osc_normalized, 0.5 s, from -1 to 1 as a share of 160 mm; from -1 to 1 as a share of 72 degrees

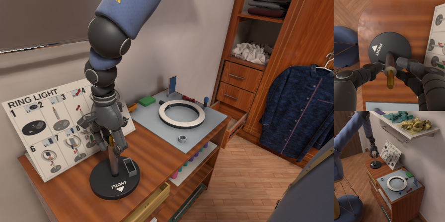R 615 198 160, 0 -1 -100, 99 13 0, 28, tips 0 -26 176, 15 25 178, -15 25 178. Base. Camera 178 380 617, 60 -57 -56, -65 -75 7

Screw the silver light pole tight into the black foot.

[-0.006, -0.010, -0.013, 0.001, 0.001, -0.050, 0.75, 0.000, 0.035, 0.000, 0.000, -0.025, 0.000, 0.000, -0.024, 0.001, 0.000, 0.000, 0.000]
